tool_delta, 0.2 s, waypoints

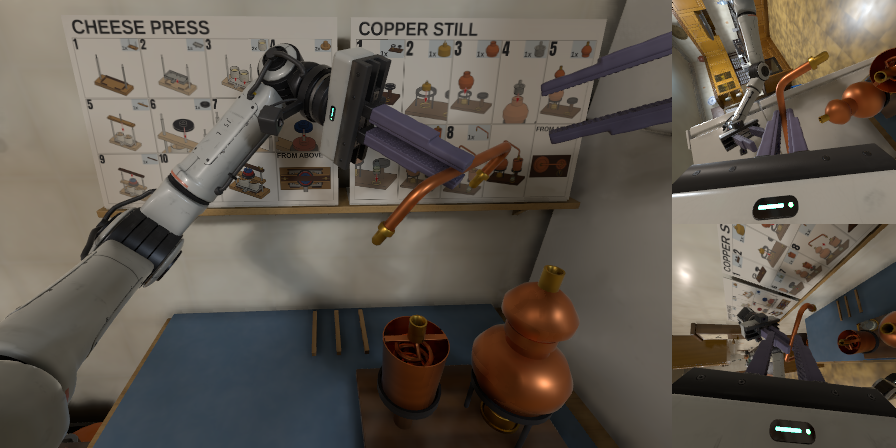R 219 32 315, -78 40 49, 34 92 -21, 35. L 124 90 313, 75 33 -58, -16 93 33, 11. Base. Head 37 26. Camera 1390, 0 44 90, 100 0 0

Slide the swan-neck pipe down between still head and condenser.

R500500500 L494481499507508511489 B500500500
